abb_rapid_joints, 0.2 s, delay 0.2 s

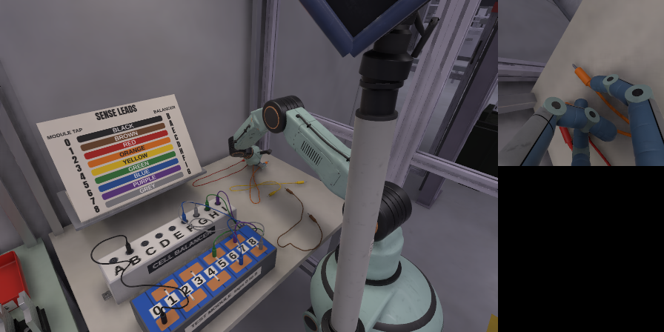R joints 7 57 74 -69 51 -55, 615 -267 38, 13 -75 -64, -9 64 -77, 31, tips 0 28 103, 18 11 147, -18 10 147. Torso joints 279. Base. Camera -166 573 742, 61 -58 -54, -68 -73 3
MoveAbsJ [7.2,56.7,73.8,-69.3,50.5,-54.5], vmax, fine, tool0;
g_MoveTo 30.7;
Set_thumb [0.0,28.3,102.6];
Set_index [18.1,10.6,147.0];
Set_middle [-18.0,10.4,147.3];
Set_torso [278.9];
Set_base [0.0,0.0,0.0];

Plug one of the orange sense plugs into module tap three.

MoveAbsJ [8.0,57.3,72.9,-69.4,50.0,-55.2], vmax, fine, tool0;
g_MoveTo 28.2;
Set_thumb [0.0,28.1,102.3];
Set_index [16.7,10.0,146.6];
Set_middle [-16.8,9.7,147.1];
Set_base [0.1,0.0,0.0];
